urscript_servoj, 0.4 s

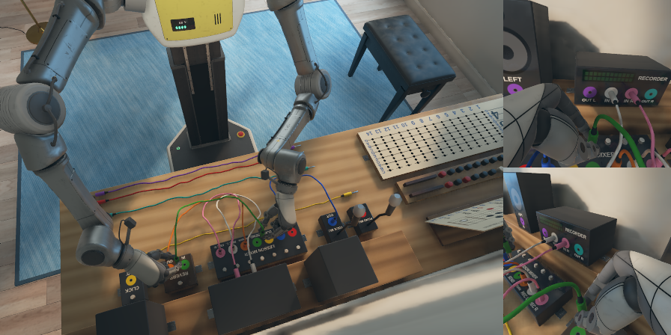R joints 81 44 -140 69 57 33 86, 727 -230 144, -21 49 -85, 91 41 1, 2, tips 16 37 134, 17 62 136, 7 49 68, -11 47 60. L joints 29 23 -43 89 14 -44 81, 714 48 141, 15 -62 -77, -98 -21 -2, 1, tips 16 -38 135, 17 -63 136, 7 -48 68, -11 -47 60. Torso joints 854. Base. Camera 947 -97 1074, -44 16 -88, 28 96 4
servoj([1.4157, 0.7703, -2.4433, 1.2017, 1.0021, 0.5697, 1.4927]) # right
rq_move(250) # right
set_thumb([0.016, 0.037, 0.134]) # right
set_index([0.017, 0.062, 0.136]) # right
set_middle([0.007, 0.049, 0.068]) # right
set_ring([-0.011, 0.047, 0.060]) # right
servoj([0.5080, 0.4013, -0.7512, 1.5511, 0.2411, -0.7762, 1.4216]) # left
rq_move(252) # left
set_thumb([0.016, -0.038, 0.135]) # left
set_index([0.017, -0.063, 0.136]) # left
set_middle([0.007, -0.048, 0.068]) # left
set_ring([-0.011, -0.047, 0.060]) # left
set_torso([0.854])
set_base([0.000, 0.000, 0.0000])

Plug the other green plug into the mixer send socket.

servoj([1.3105, 0.7303, -2.3618, 1.0933, 0.8952, 0.5735, 1.5889]) # right
rq_move(255) # right
set_thumb([0.021, 0.046, 0.132]) # right
set_index([0.019, 0.052, 0.133]) # right
set_middle([0.007, 0.048, 0.068]) # right
set_ring([-0.011, 0.046, 0.060]) # right
servoj([0.4884, 0.3440, -0.7578, 1.4521, 0.1767, -0.7076, 1.4246]) # left
rq_move(255) # left
set_thumb([0.020, -0.050, 0.131]) # left
set_index([0.018, -0.052, 0.133]) # left
set_ring([-0.011, -0.046, 0.060]) # left
set_base([0.000, 0.000, 0.0001])
